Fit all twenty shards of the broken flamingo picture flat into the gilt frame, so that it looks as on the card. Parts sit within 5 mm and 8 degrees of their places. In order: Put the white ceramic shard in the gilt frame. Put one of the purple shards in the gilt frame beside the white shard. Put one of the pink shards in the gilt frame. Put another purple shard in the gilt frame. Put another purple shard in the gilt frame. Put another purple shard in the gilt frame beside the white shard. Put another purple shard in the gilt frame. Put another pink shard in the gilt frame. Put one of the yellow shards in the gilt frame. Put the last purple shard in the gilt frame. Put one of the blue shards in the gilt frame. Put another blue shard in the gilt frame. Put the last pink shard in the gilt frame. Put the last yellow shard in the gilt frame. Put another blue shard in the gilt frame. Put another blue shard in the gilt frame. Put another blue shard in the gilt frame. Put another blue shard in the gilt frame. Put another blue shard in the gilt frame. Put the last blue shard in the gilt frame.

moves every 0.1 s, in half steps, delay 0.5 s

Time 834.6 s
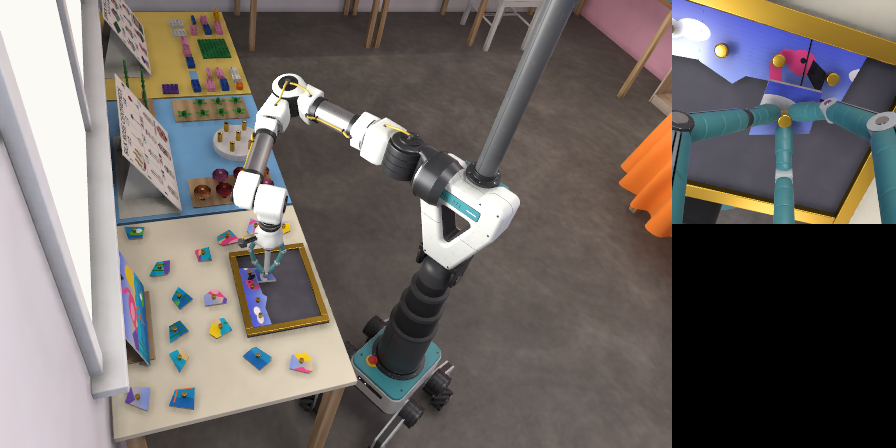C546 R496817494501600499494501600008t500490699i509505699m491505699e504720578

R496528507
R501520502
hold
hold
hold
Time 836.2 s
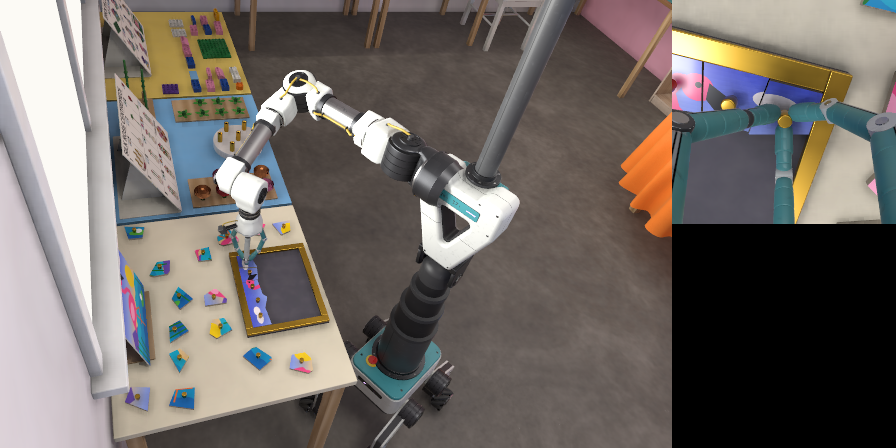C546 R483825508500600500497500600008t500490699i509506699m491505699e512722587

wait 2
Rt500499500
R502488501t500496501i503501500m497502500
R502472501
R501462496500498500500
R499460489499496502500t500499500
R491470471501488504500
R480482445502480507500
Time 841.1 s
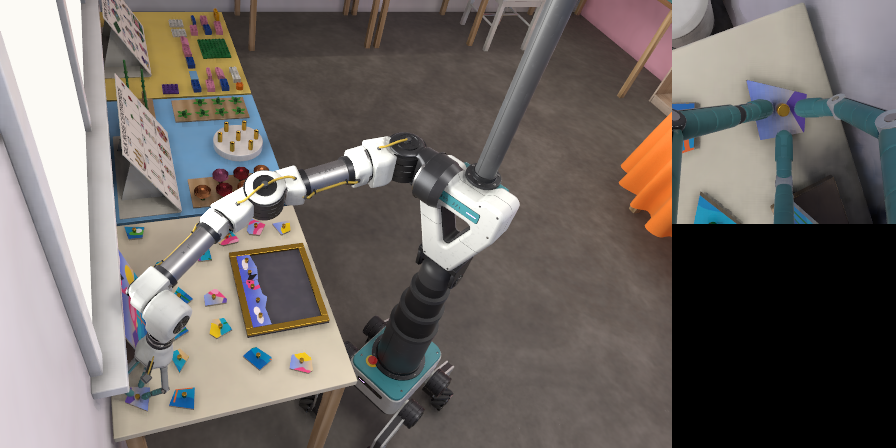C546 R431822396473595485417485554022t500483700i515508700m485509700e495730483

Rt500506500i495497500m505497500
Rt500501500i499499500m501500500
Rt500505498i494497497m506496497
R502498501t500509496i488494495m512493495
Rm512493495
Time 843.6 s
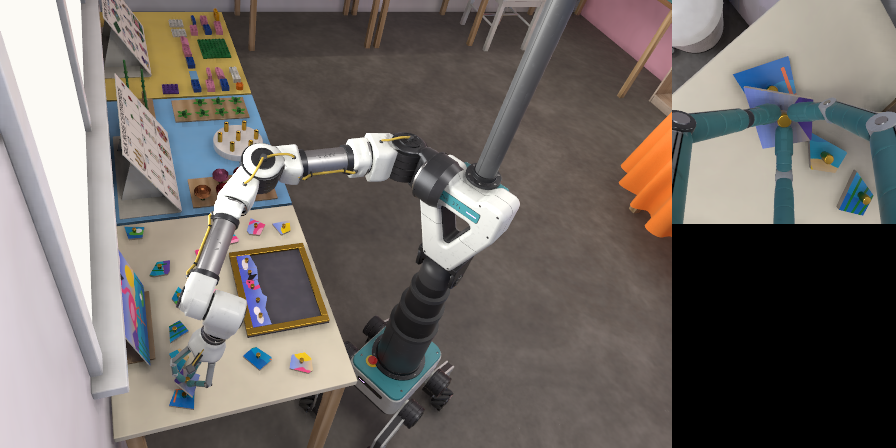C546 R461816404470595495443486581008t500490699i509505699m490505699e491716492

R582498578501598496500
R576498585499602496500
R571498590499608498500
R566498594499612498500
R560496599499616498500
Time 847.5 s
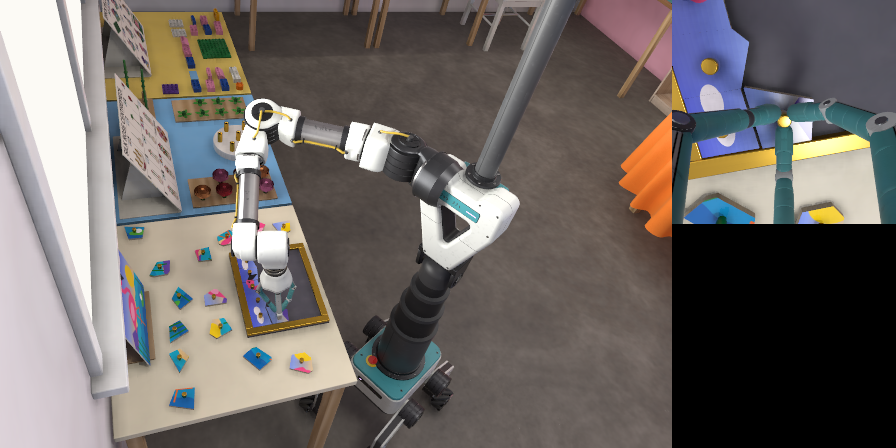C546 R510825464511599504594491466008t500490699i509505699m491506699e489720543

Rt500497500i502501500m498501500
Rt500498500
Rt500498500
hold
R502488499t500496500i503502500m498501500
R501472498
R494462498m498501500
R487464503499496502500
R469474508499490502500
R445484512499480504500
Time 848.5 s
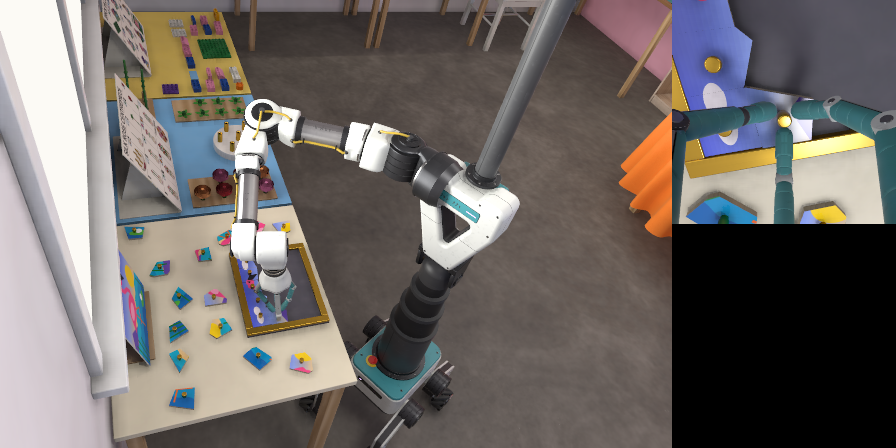C546 R510825464511599504594491466016t500486699i512507699m487507700e489720543

R412492520498470506500e507492527
R381496526495458509500e510494534
R359496532493452511500e511492536
R347498535493448511500e512500540
R354502535493450511500e510504532
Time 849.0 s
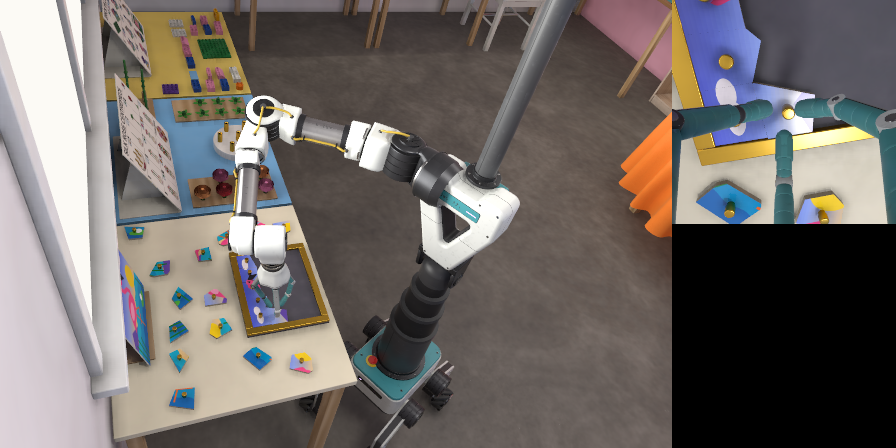C546 R508820464511599504594491467022t500483699i515509699m485509700e489719545

R376514531494456509500e505510518
R409522523496466507500
R440524515497478505500
R467516508499488504500
R486508505
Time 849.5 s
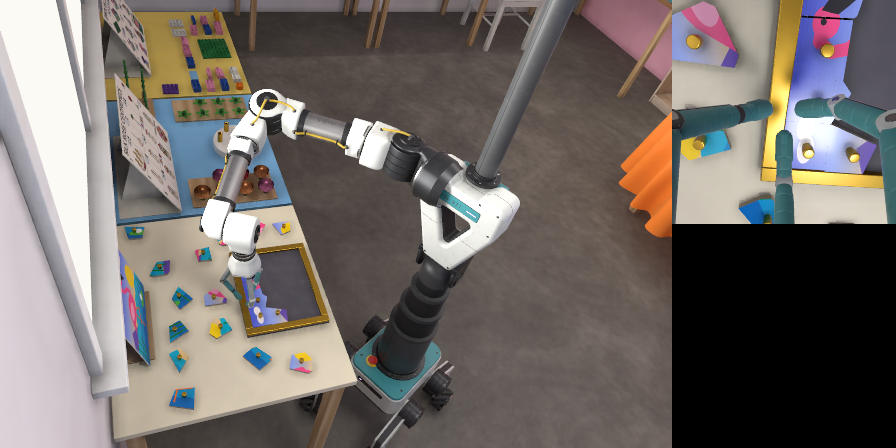C546 R483818469505600503600495495022t500483699i515509699m485509700e491717551

R498502501499498502500
hold
hold
hold
R504506499
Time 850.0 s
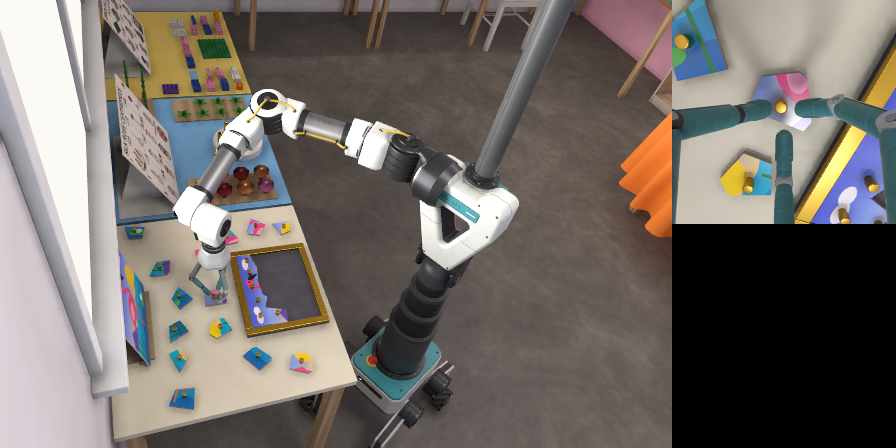C546 R465822474501600500599499517022t500483699i515509699m485509700e492719553

R504516499
R504522499
R502520501t500502500i498499500m503498500
R502514501t500504500i496498500m505497500
R502508501
Rt500504500i496497500m505497499
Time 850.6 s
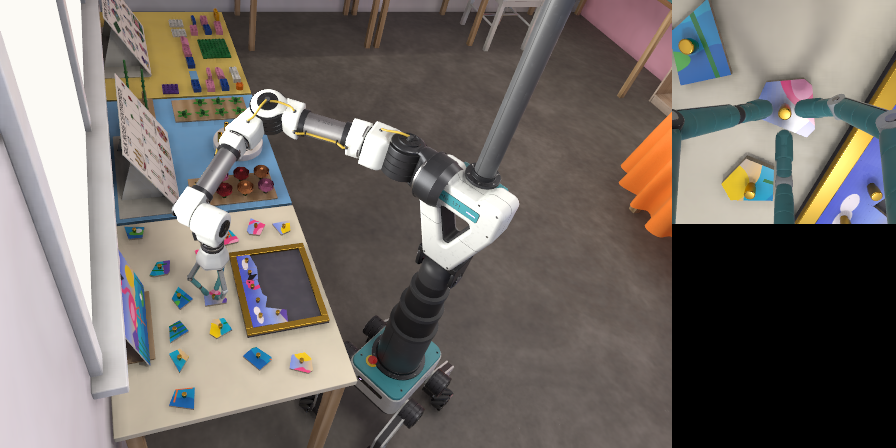C546 R463823474500600500598500519022t500483699i515509699m485509700e492719553

Rt500504500i496497500m505497499
Rt500504500i496497500m505497500
Rt500501500i500501500m501500500
Rt500503499i494497498m505497498
Rt500507497i489494495m511494495
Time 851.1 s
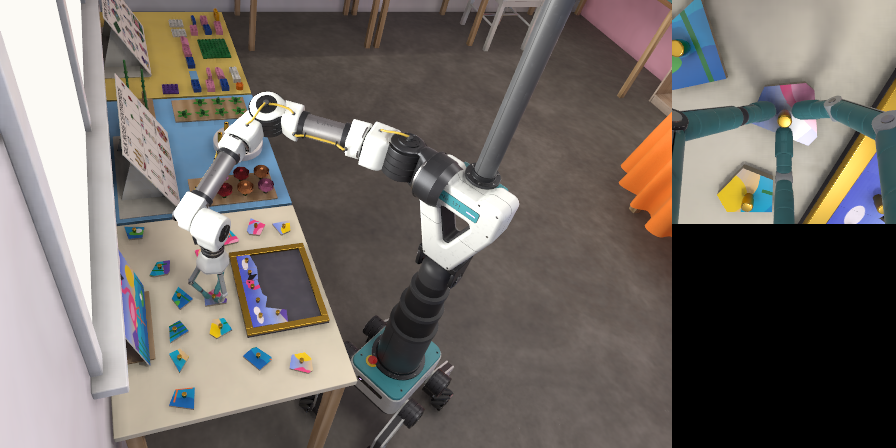C546 R463828474500600500598500519014t500486699i512507699m489506700e491721552

R504490501i490494496m510494496
R504474501t500506498m509495496
R508458500
R515448500500502500500m509495496
R535448499500506500500i490495496
R560454500500512500500
R593466500500518500500t500507498m510495496
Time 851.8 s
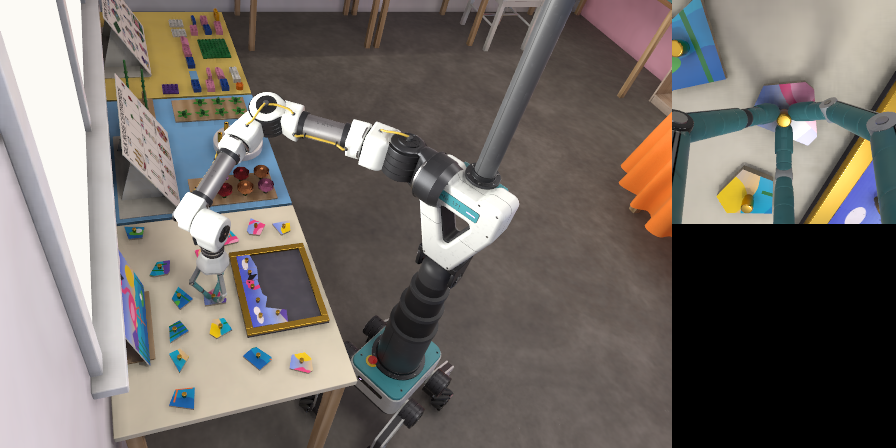C546 R463828474500600500598500519008t500489699i509505699m492505700e491721552

R624478500500526500500i490494496m510494496
R646490502500530500500e509496521
R659496504500532500500e506496510
R648498503501530498500
R628496501501526498500
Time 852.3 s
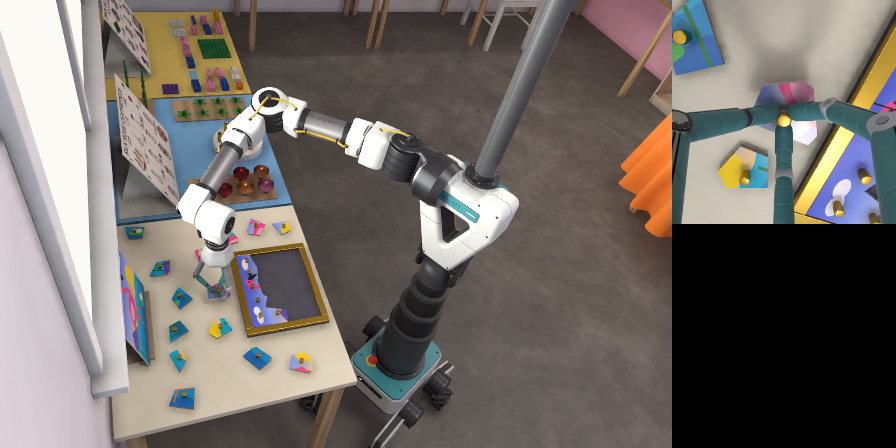C546 R468819474500600500599500516008t500489699i509505699m492505699e492719556

R595502501501520498500
R564508501501512498500
R537520500
R518528501
R510526501501502498500
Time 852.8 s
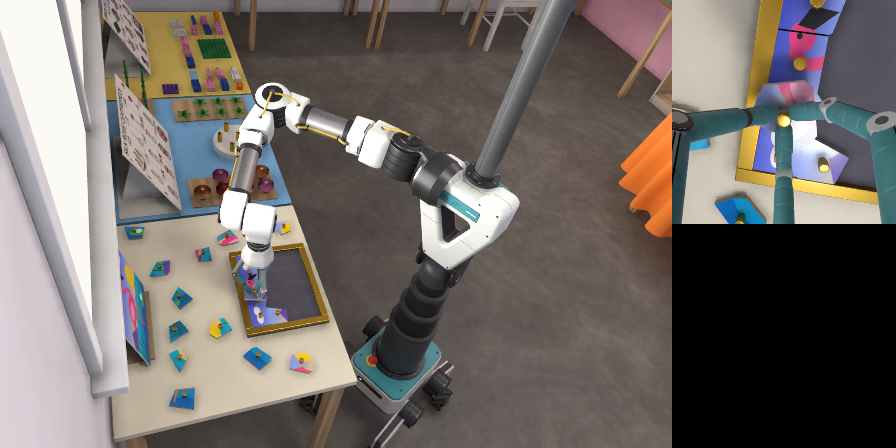C546 R495817474499600500600501496008t500489699i509505699m492505699e494718559

R504516499
hold
hold
hold
hold
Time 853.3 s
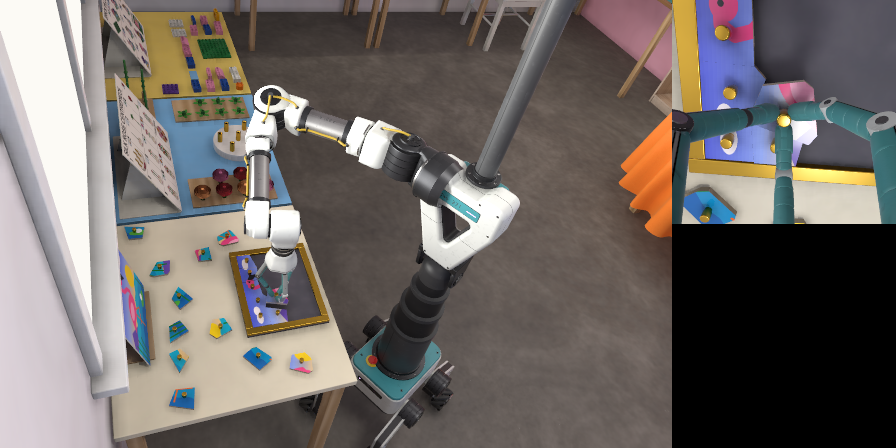C546 R508819474500600500599500487008t500489699i509505699m492505699e493719557

R502500501499502502500
R502506499
R504512499
R502516499
R501512498
R501508498
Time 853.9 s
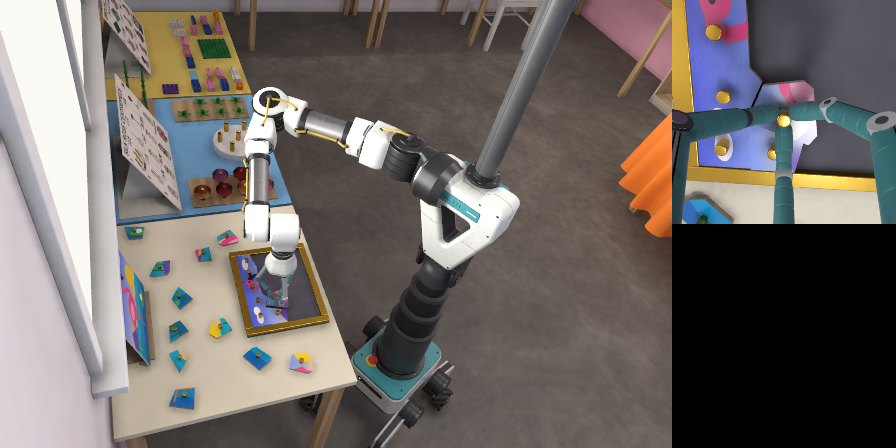C546 R508822474501600500599499486008t500489699i509505699m492505699e493719556

hold
Rt500505498i492496497m508496497
Rt500502499i497499499m503499499
R502494501t500499500i501500500m499500500
Rt500499500i501501500m499501500
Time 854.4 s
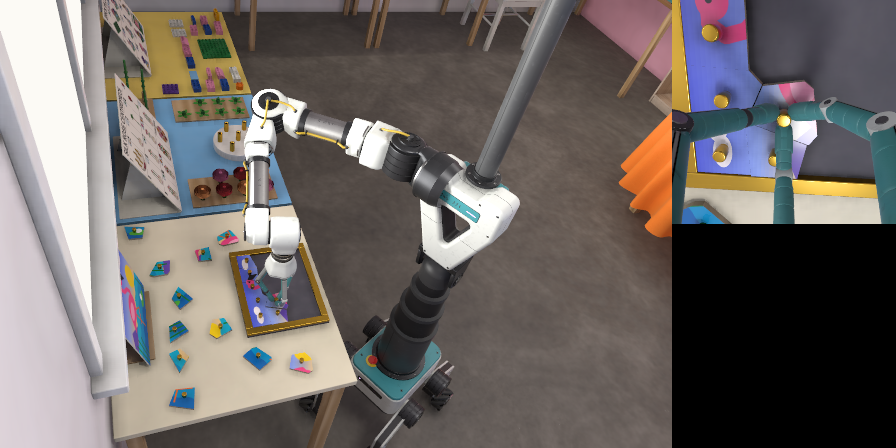C546 R508825474500600500599500486008t500489699i509505699m492505699e492720555

Rt500498500i502501500m498501500
Rt500498500
hold
Ri501501500m498501500
hold
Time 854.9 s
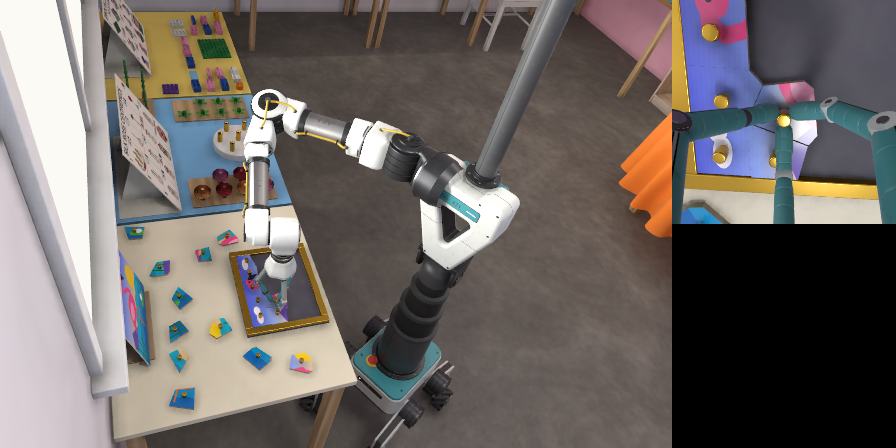C546 R508825474500600500599500486010t500488699i510505700m491505700e492720555

R502490499t500497500i503502500m496502500
R502474499
R501462502
R501462511m499501500
R494472529
R486484552
R478492581
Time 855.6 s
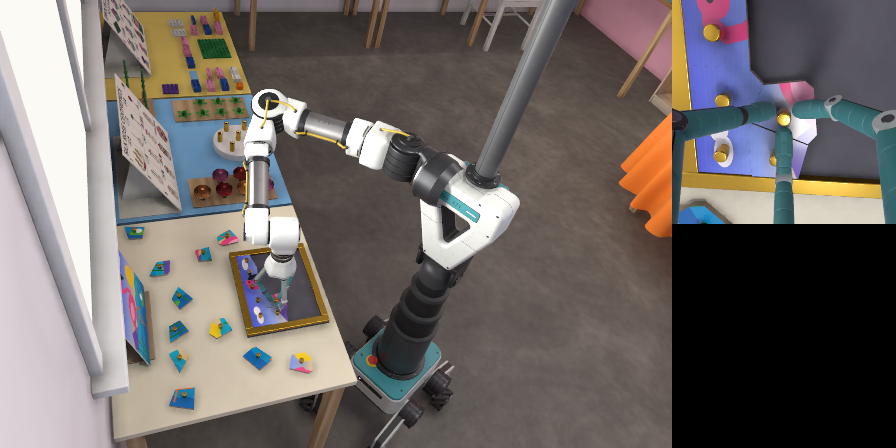C546 R508824474500600500599500486019t500484699i514508700m487508700e492720555

R469496608
R464498627502498501500
R461498637
R460498638
R460498640500498500500e619518619
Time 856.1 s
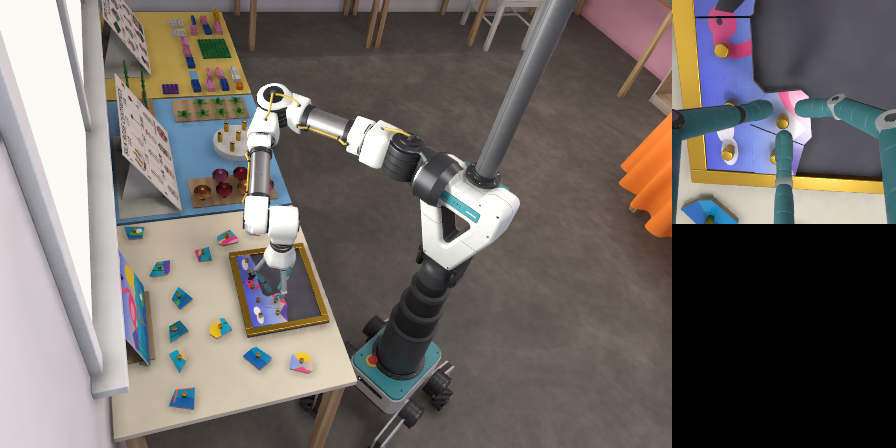C546 R506819479500600500599500486022t500483699i515508700m485509700e495719561

R460498640e620518607
R460496638500498500500e619520594
R460498638e612514578
R460498638502498501500e603512563
R463504629e588506549
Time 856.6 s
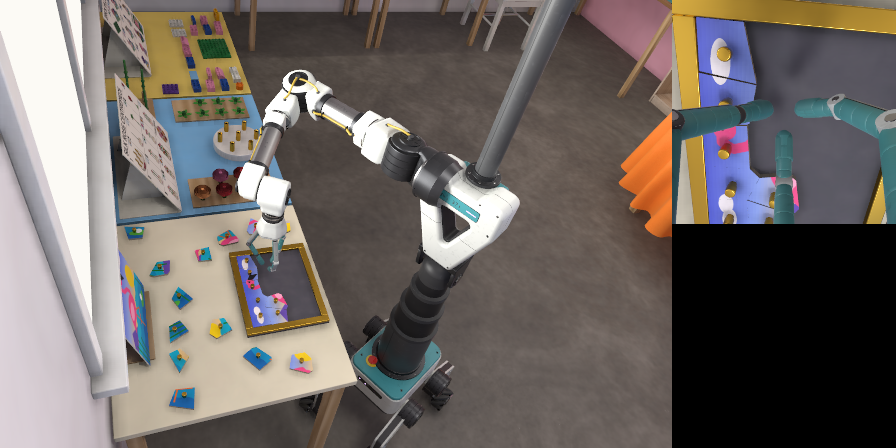C546 R499819505500600500599500487022t500483699i515509700m485509700e512722587

R470512610e567502535
R478520583501498502500e548500523
R485522554e524502511
R492518531
hold
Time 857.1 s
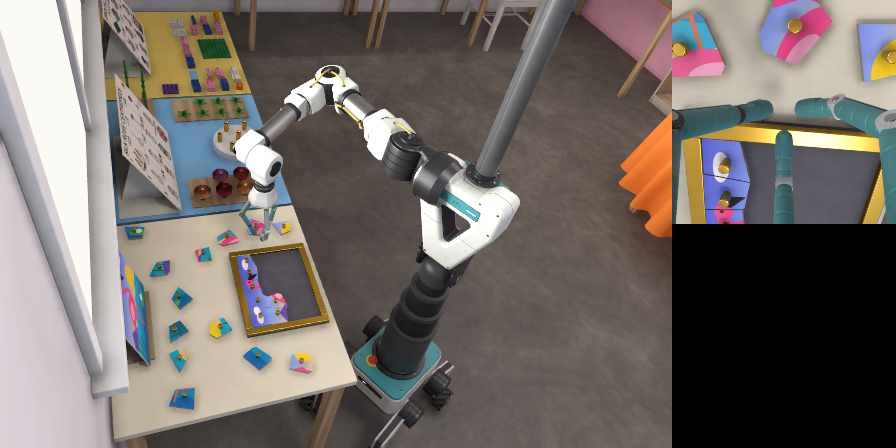C546 R490819533501600499599499488022t500483699i515509700m485509700e535725605

hold
hold
hold
hold
hold
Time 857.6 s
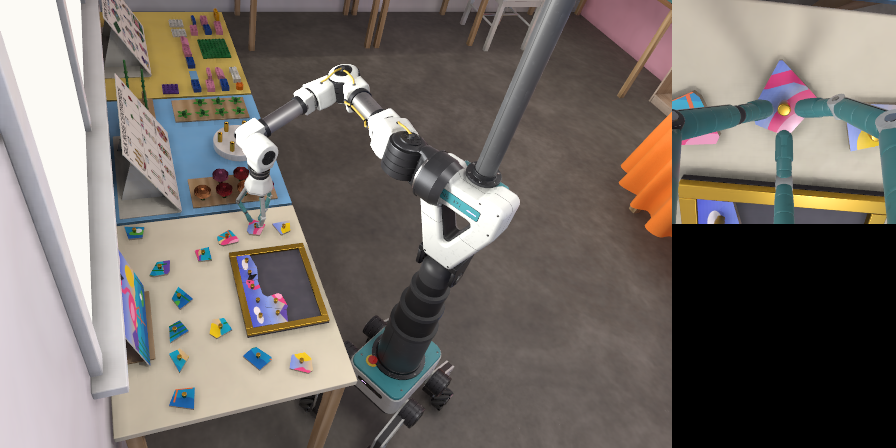C546 R486823548500600500599500489022t500483699i515509700m485509700e546725610

hold
R501498496
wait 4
R502506501
R502514501
R502520501
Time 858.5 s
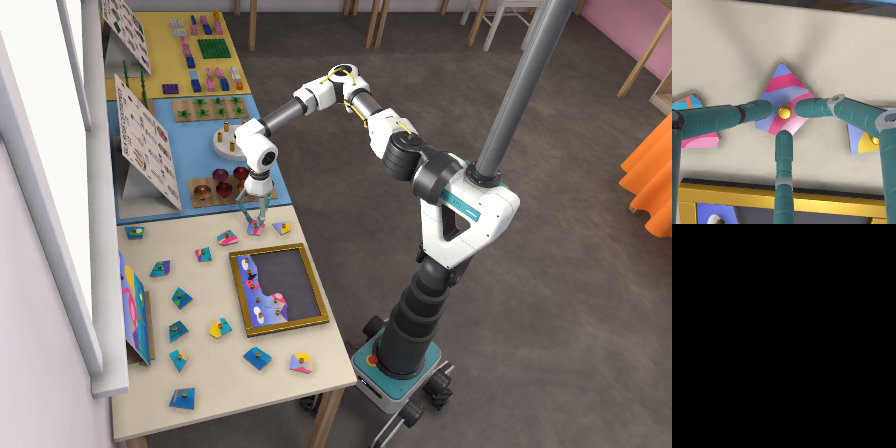C546 R486823548500600500599500489022t500483699i515509700m485509700e545725610

R502520499t500502500i497499500m503498500
R502516499t500504500i495497500m505497500
R502510499
Rt500504501i495497500m505497500
Rt500504501i495497500m505497500
Rt500505500i499500500m501500500
Rt500506499
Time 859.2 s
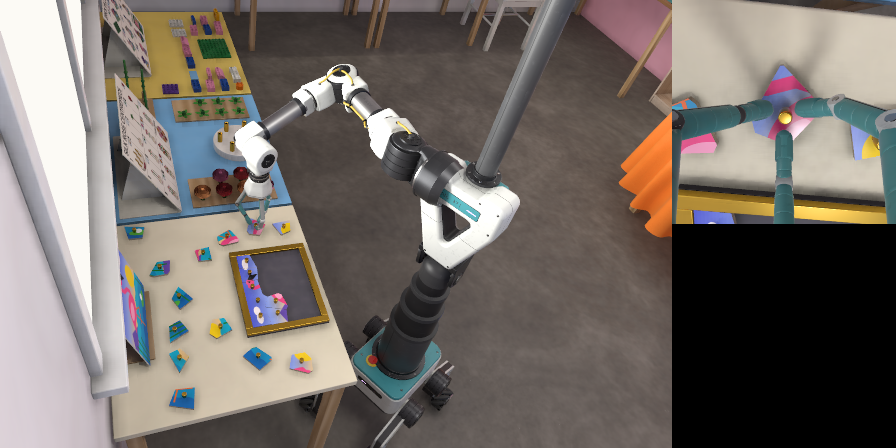C546 R486826548500600500599500489022t500483699i515509700m485509700e544725610

Rt500505498i493496497m507496497
Rt500507497i487492495m513492495
Rt500507497i486491495m514491495
R502496501t500508497m513493495
R502482501i488494495m512494495
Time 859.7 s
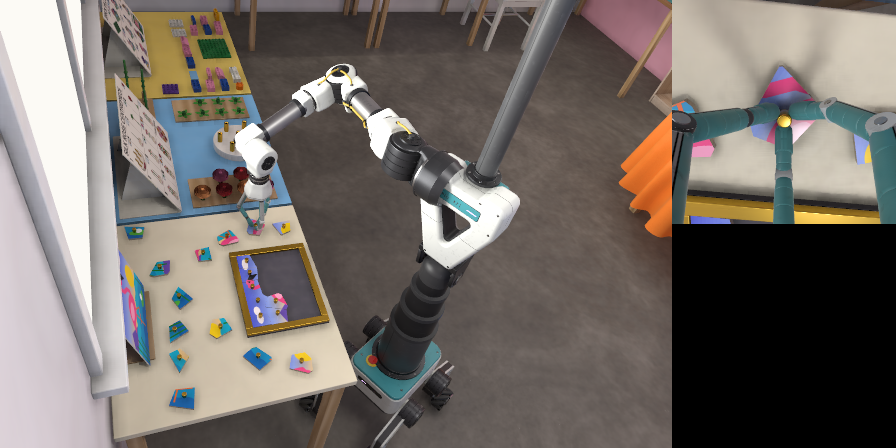C546 R486828548500600500599500489010t500489700i510506701m490505700e544725609

R502466499e511502505
R505452489500498500500e506502502
R508448477500496500500e502504501
R515452452500488500500
R524460426500482500500
R534472389500474500500
R541484362501468498500e404492449
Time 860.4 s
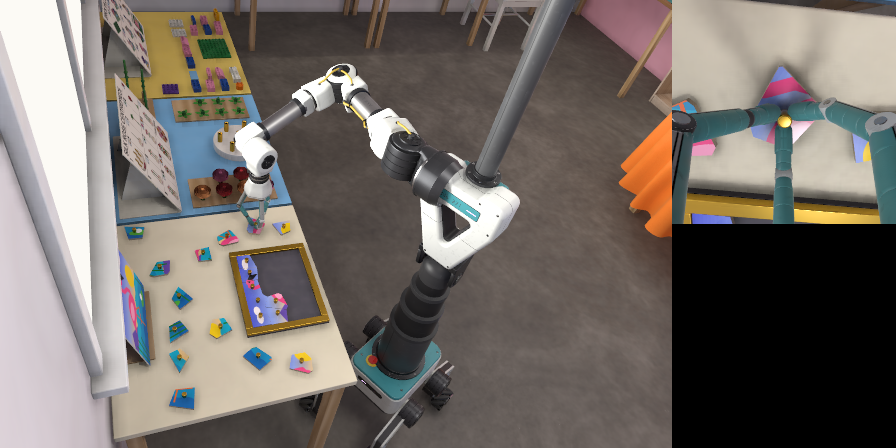C546 R486827548500600500599500489008t500490699i509505700m491505700e545725610

R547494343501464498500e383492427
R550498337501462498500e373492410
R551498336500462500500
R551496342498462499500
R544496361498468499500
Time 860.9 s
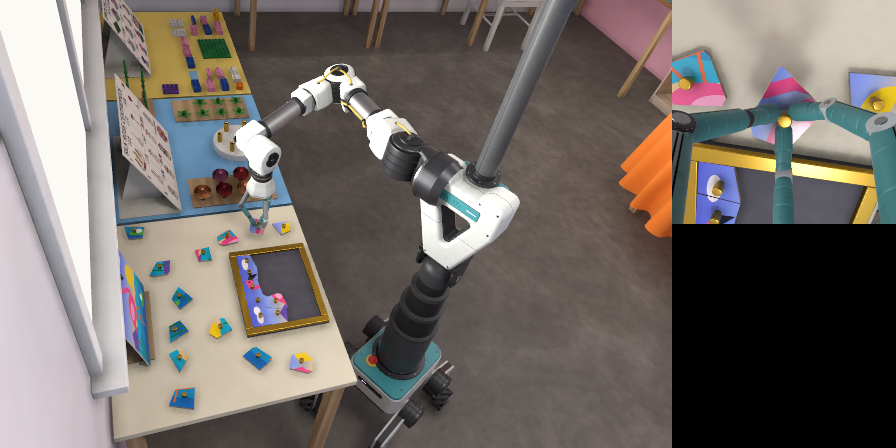C546 R489817537499600500600501498008t500490699i509505700m491505700e540724608

R539498388498474499500i487494495m513495495
R527506422498482499500
R519514451498488499500
R511524476
R506528491
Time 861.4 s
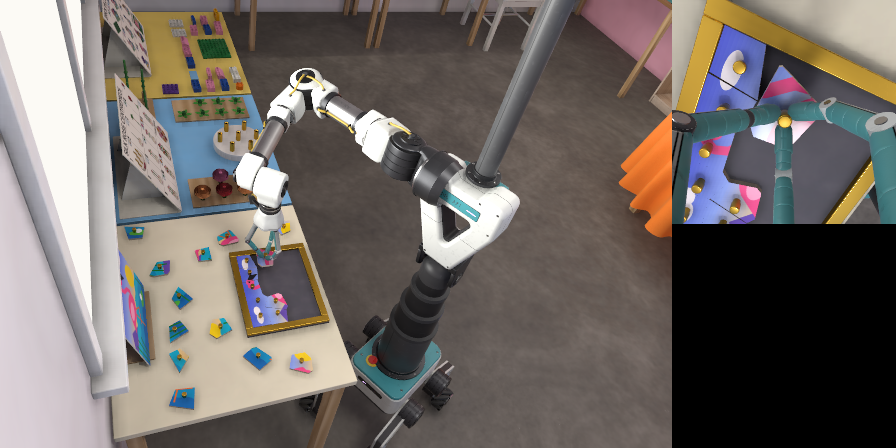C546 R497817508500600501598500521008t500490699i509505700m491505700e514722589

R502522499
hold
hold
hold
hold
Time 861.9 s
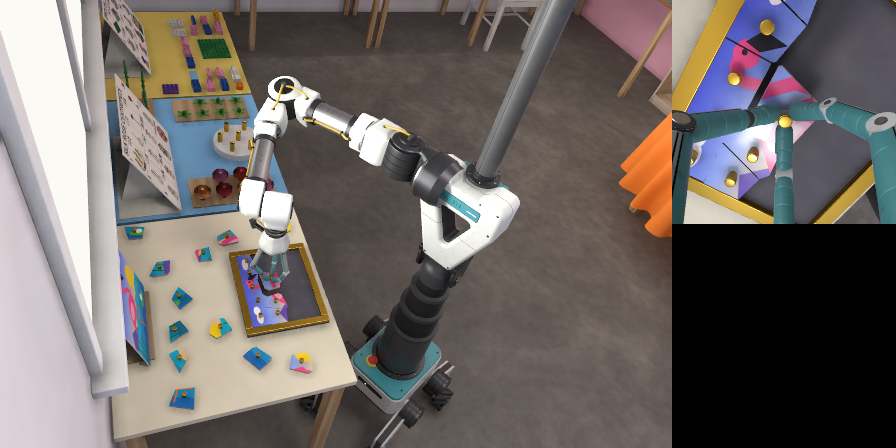C546 R503819488500600500593500536008t500491699i509505700m492505700e501720573

hold
hold
hold
R504496501
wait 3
R502502499
R503506497500504500500
R504514499
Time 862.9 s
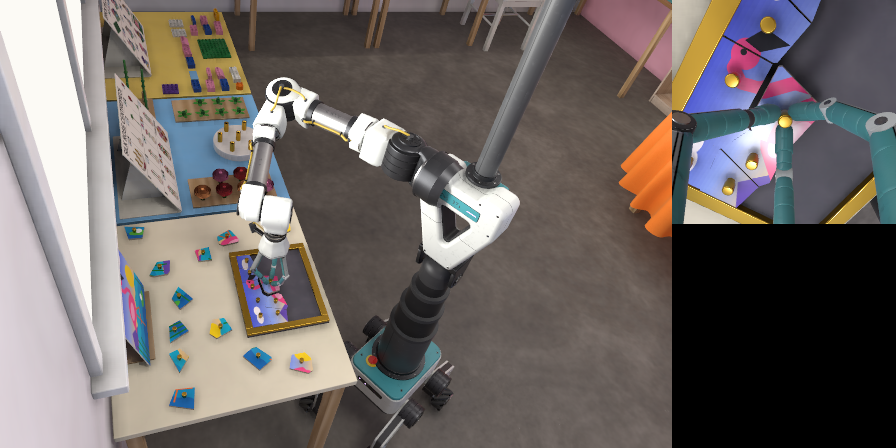C546 R503822488500600500593500537008t500491699i509505700m492505700e501721572

R502516499
R499514496
R496508493
hold
Rt500506498i490496496m510496496
Rt500502500i496498499m503499499
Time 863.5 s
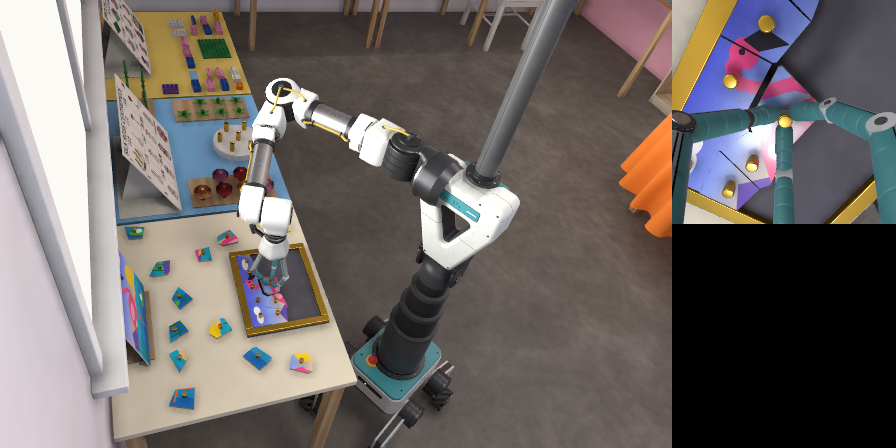C546 R503824488501600500594500535008t500491699i509505700m492505700e501721572

R502496499t500499500i501500500m499500500
Rt500498500i501500500m499500500
Rt500498500i502501500m499501500
R502496501t500498500i502501500m498501500
Rt500497500i502501500
Rm498501500
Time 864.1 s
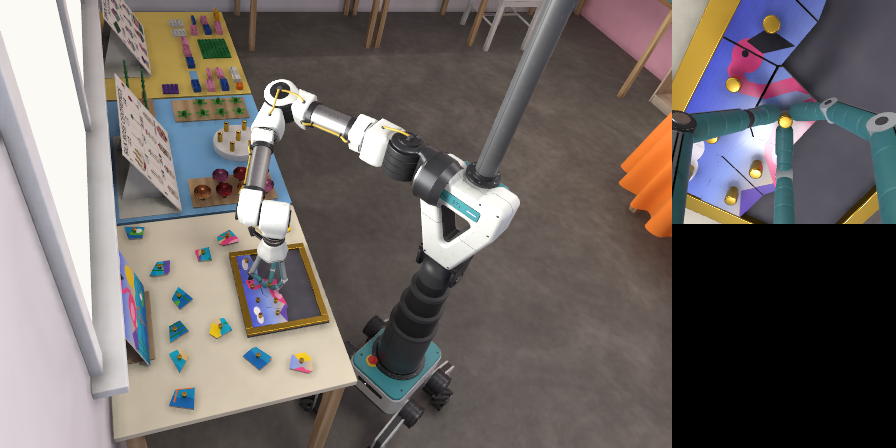C546 R502825487501600500594500535010t500490700i511506700m490506700e500721570

hold
R502488499t500497500i502501500m497502500
R502474499i502501499
R503462503
R505462512t500499500
R506472531
R509484552501498502500
R509492581
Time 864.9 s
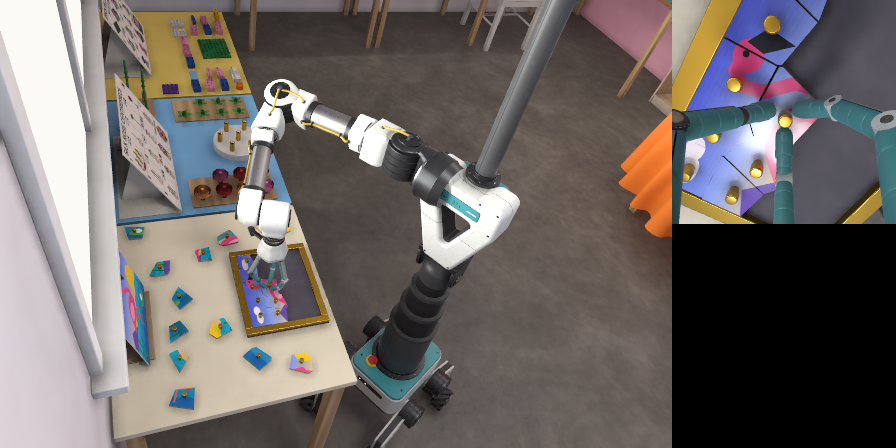C546 R502825487501600500594500535018t500485700i513508700m487508700e500721571

R512496609m500500499
R517496629500498500500
R518498640
R518498642e650518621
R518498642e660520607
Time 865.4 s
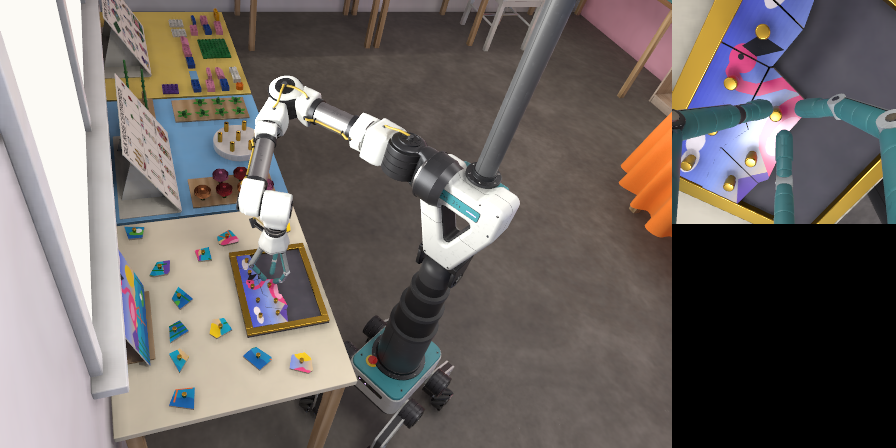C546 R502819490500600500594500535022t500483700i515508699m485509700e503721576

R518498642502498501500e662516591
R518498642e662500577
R516502631502498501500e646494558
R513512611
R511520584
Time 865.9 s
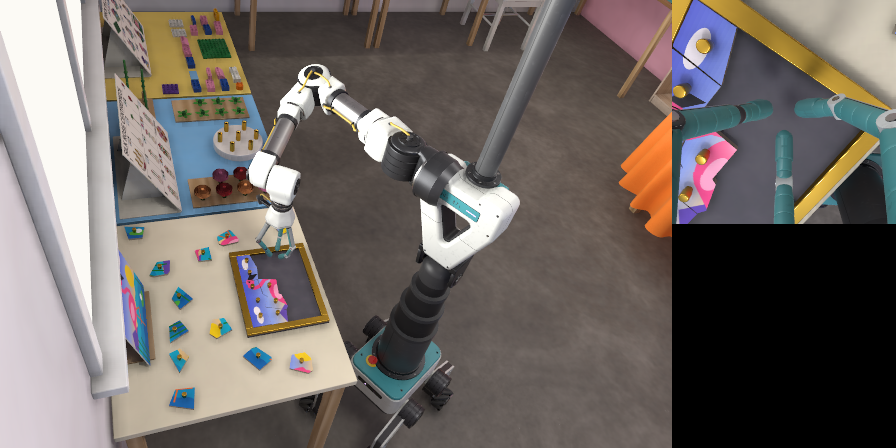C546 R505819516500600499593501536022t500483700i515508699m485509699e526722599

R508524554
R504518530
R503510513
R501502504500498500500
hold
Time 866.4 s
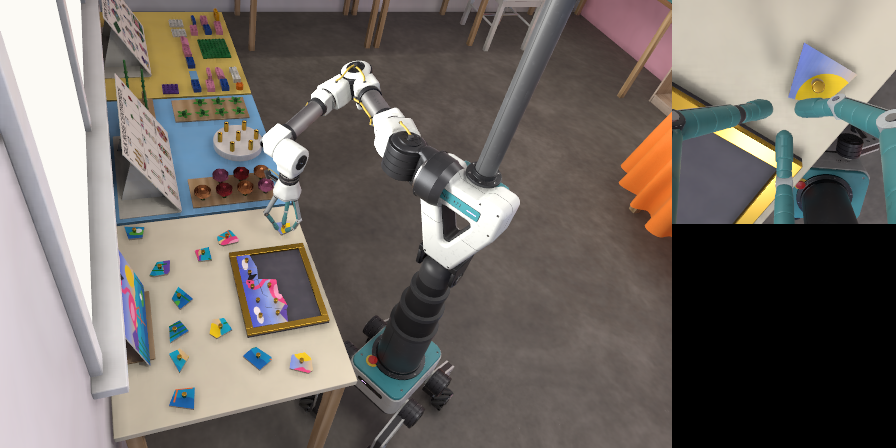C546 R508819543500600500593501537022t500483700i515508699m485509699e557723614

hold
hold
hold
hold
R501498496
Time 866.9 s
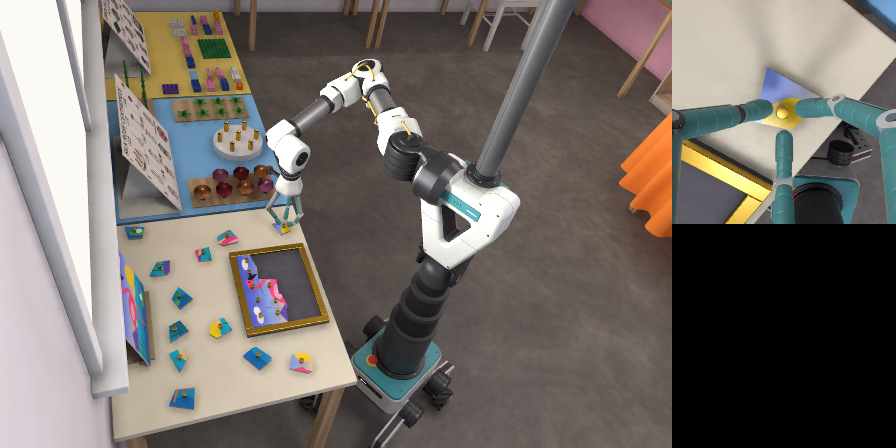C546 R509823551500600500593500537022t500483700i515508699m485509699e564722616

R499498496
hold
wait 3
R502508499
R502516499
R502524499
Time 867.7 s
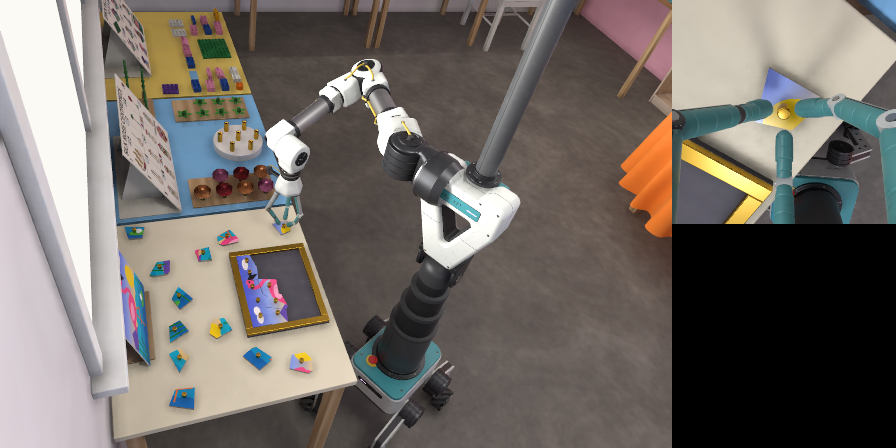C546 R509823551500600500592500538022t500483700i515508699m485509699e563722616

R501522498t500503500i498499500m502499500e492512498
R501516498t500505500i496498500m503498500
R501510498t500505500m503498500
Rt500505500i496498500m503498500
Rt500505500i496498500m503498500
Rt500505500i496498500m503498500
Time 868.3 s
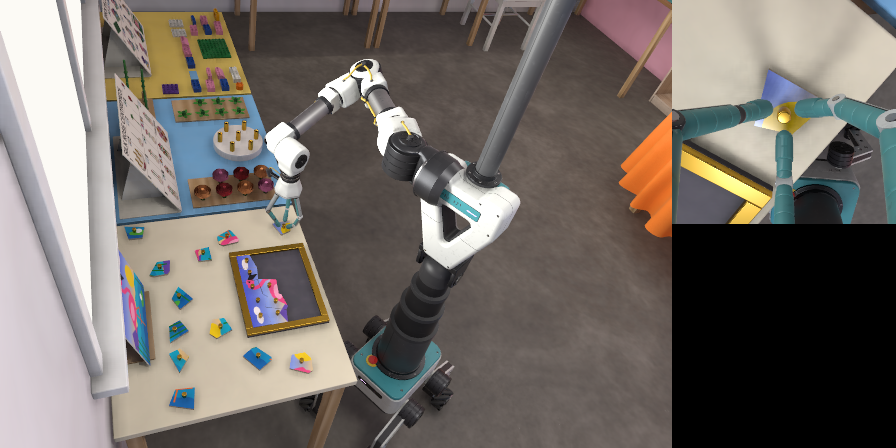C546 R509825551500600500592500538022t500483700i515508699m485509699e562722616

R502498499t500501500i499500500m500499500
Rt500505498i495497498m505497498
Rt500509496i489494495m511494495
hold
R502496499i490494496m510494496
R502482499t500507497
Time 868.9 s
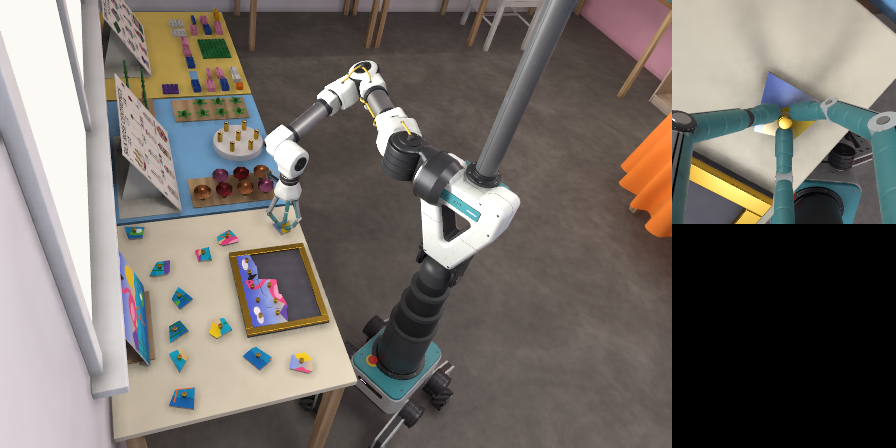C546 R509828551500600500592500538010t500490700i510506700m489506700e562723615

R501464498
R498452491500502500500
R495448480
R488452460e464504488
R478460434500504500500e436508483
R467474406500506500500e394518463
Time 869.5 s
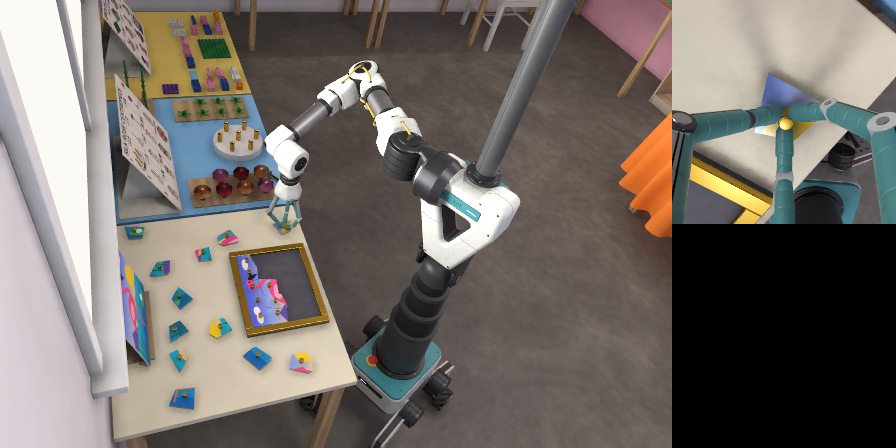C546 R509827551500600500592500538008t500492699i509506699m490506699e562723616

R459486383500508500500e363514446
R453494367500508500500e343510429
R454496365500510500500e346500419
R458496379500508500500e369494419
R468498402500506500500e399494429
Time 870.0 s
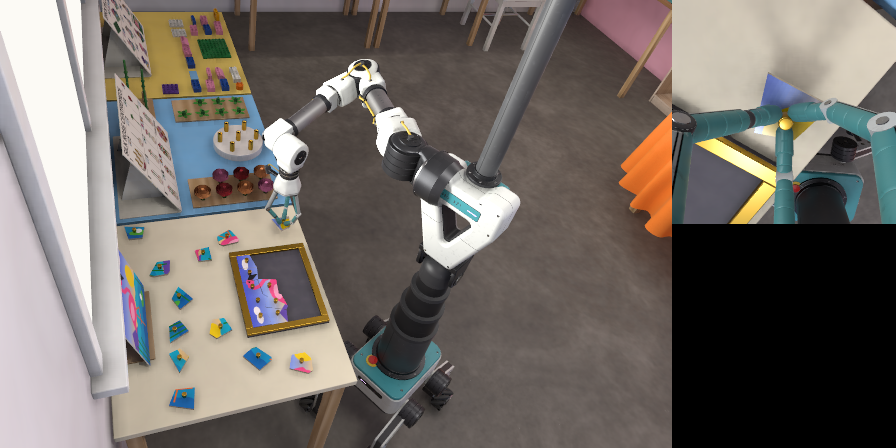C546 R507818546500600500593500537008t500492699i509505699m490506699e559722615

R479506432500504500500
R489514458
R495524480
R500528492
R502522499
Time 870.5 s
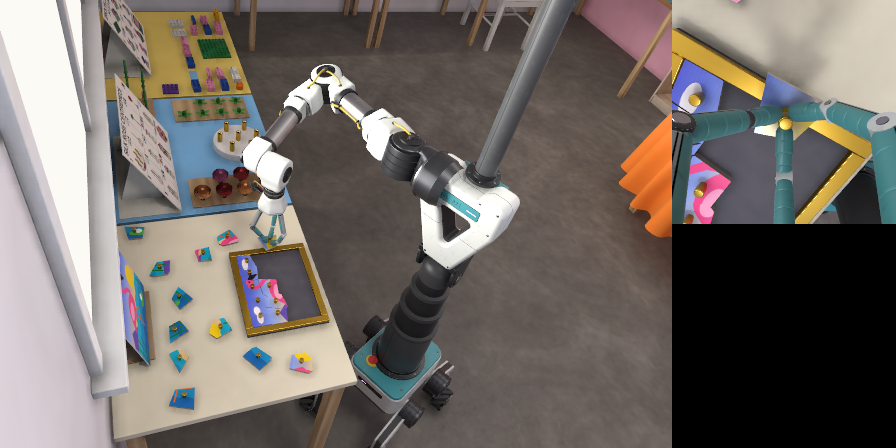C546 R498817523500600500595500532008t500492699i509505699m490506699e529723601

hold
hold
Rt500506498
hold
hold
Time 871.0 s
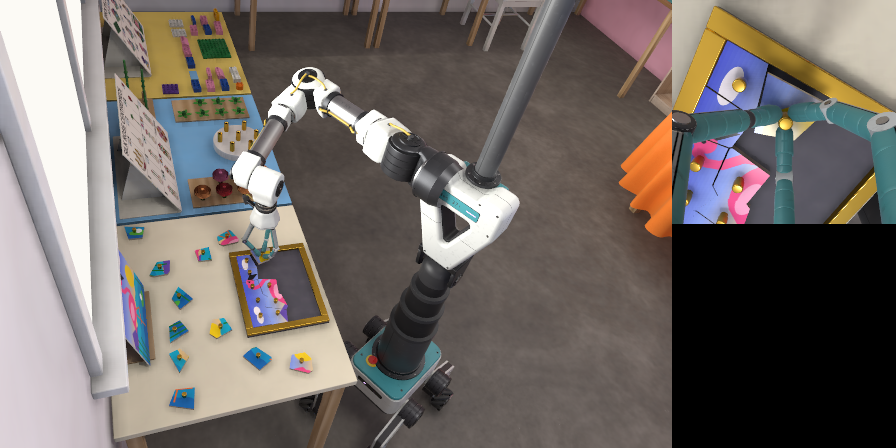C546 R494820512500600500596499530008t500492699i509505699m490506699e518722593

hold
hold
R504496501
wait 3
R502502501500504500500
R501506502500506500500
R501512502
R502516501i489495495
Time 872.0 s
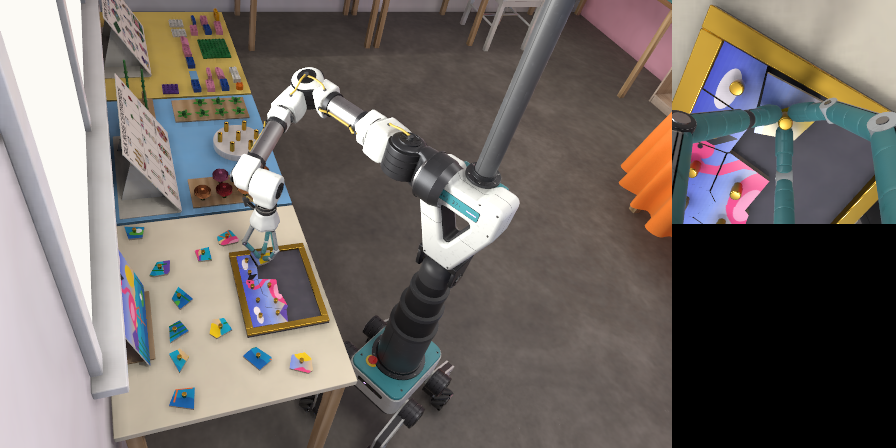C546 R494822512500600500596500530008t500491699i509505699m490506699e518722593

R500514500499502502500
R498508499
R498502501
R499500502500500500500t500505499i492496497m508496497
R502498501t500502499i497499499m503499499
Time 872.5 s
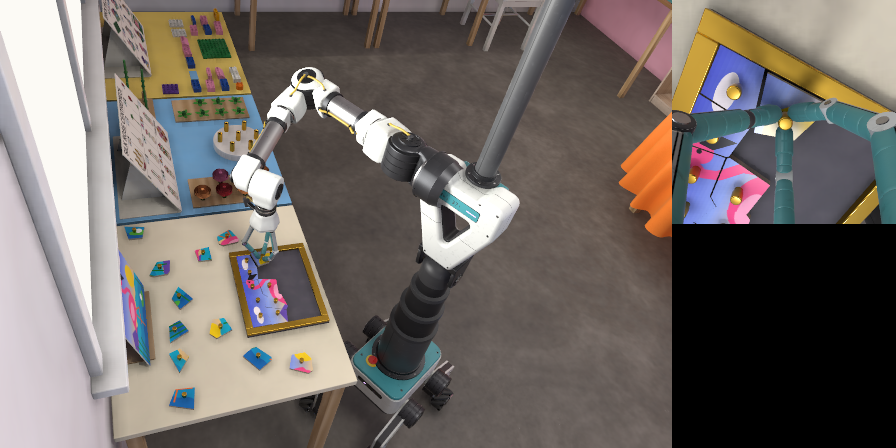C546 R494824512500600500596500527008t500491699i509505699m490506699e518722593

R502496501t500499500i501500500m499500500
R502494501t500499500i501501500m499501500
Rt500498500i501501500m498501500
Ri501501500
hold
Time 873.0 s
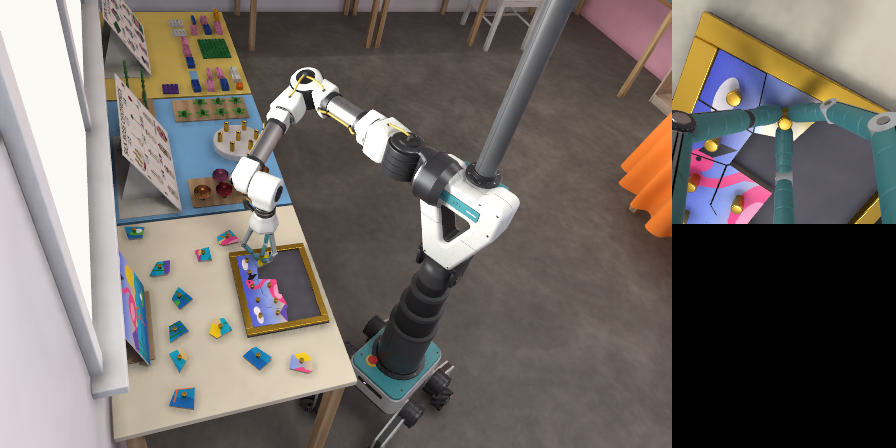C546 R493826512500600500596500527008t500491699i509505699m490506699e518722592

Rt500498500
Rt500498500i501500500
R502488499t500495500i504502500m498501500
R502472499
R505462495
R509462488
R516472473
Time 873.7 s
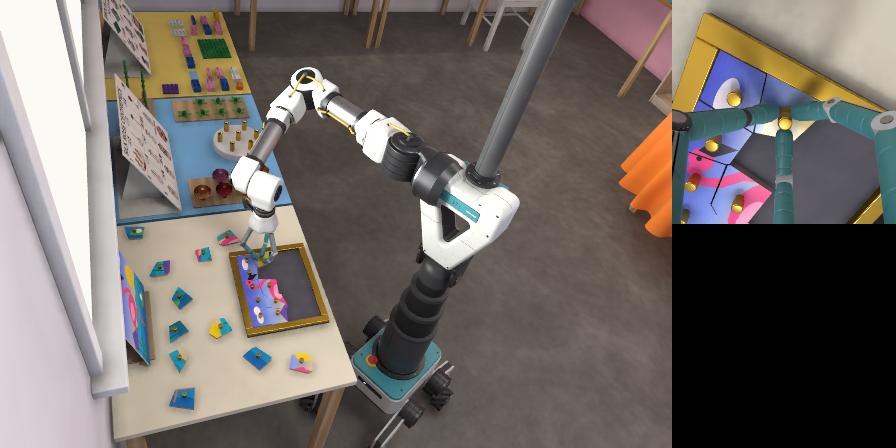C546 R493825512500600500596500527013t500488699i511507699m487507699e518722592

R524482450
R535492423
R549496395
R556498376
R561498367500498500500e410490372
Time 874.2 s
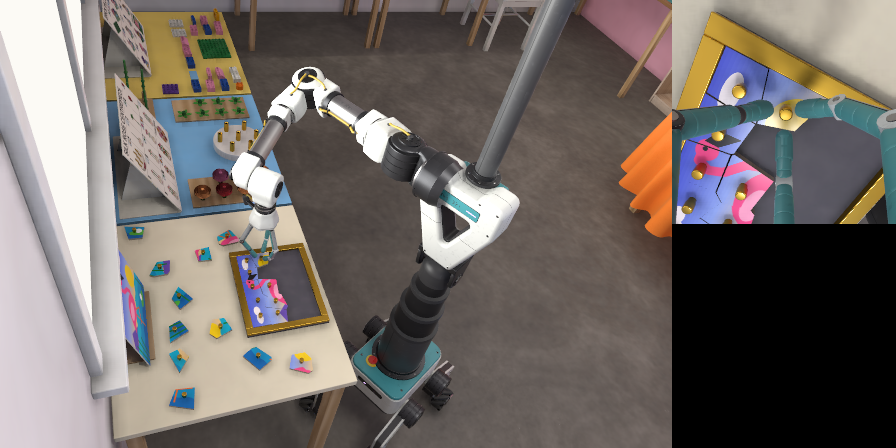C546 R494821512500600500596500527021t500483699i515509699m486508699e518722593

R564498364e415484361
R564496364e425484349
R564496364e436486346
R564498364
R563498366
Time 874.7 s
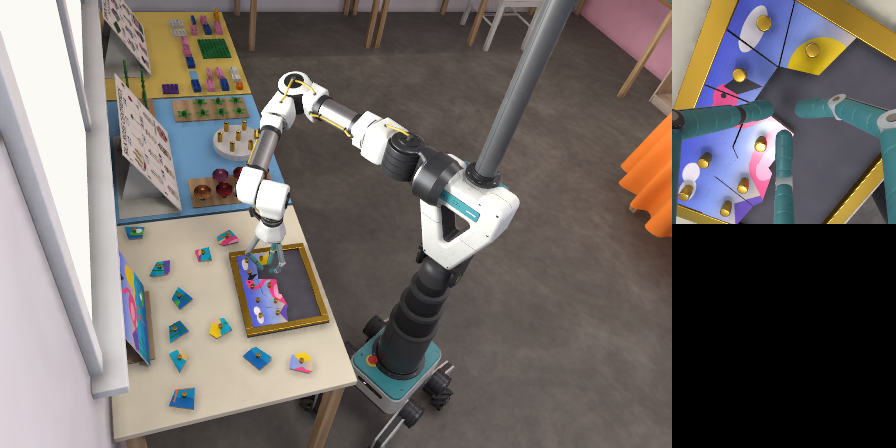C546 R500819496500600500596500527021t500483699i515509699m486509699e506721580

R563498366
R563498366
R564498364498498499500e496502348
R559504375
R550512393
